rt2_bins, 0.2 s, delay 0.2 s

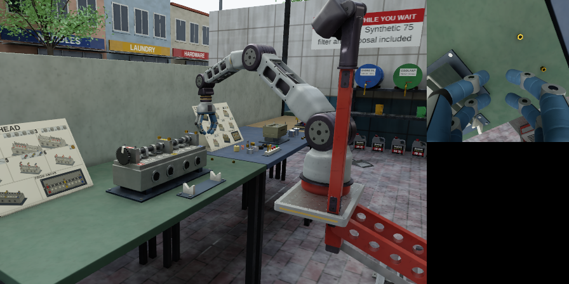R 939 -234 170, -7 4 -100, -51 -86 0, 21, tips 18 -18 146, 18 18 147, -18 18 147, -18 -18 146. Base. Camera 56 1088 441, 53 -83 -20, -84 -54 2

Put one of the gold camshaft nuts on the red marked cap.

0 127 111 99 128 128 135 214 128 128 128 128 128 128 128 128 128 128 128 128 128 128 128
